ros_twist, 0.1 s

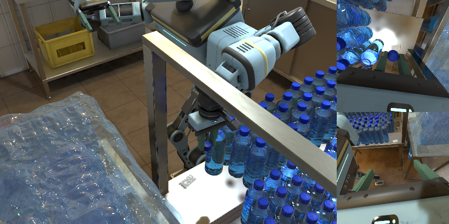R 438 -70 366, -6 81 -58, 99 13 9, 110. L 405 517 213, 1 0 -100, 100 -9 1, 29. Camera 887 1053 949, -41 -64 -65, -83 55 -1

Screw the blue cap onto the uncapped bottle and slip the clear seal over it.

right_twist: {linear: {x: 0.000, y: 0.000, z: 0.000}, angular: {x: 0.00, y: 0.00, z: 0.00}}
right_gripper: {position: 0.110}
left_twist: {linear: {x: -0.116, y: -0.055, z: 0.079}, angular: {x: 0.01, y: -0.02, z: 1.63}}
left_gripper: {position: 0.024}
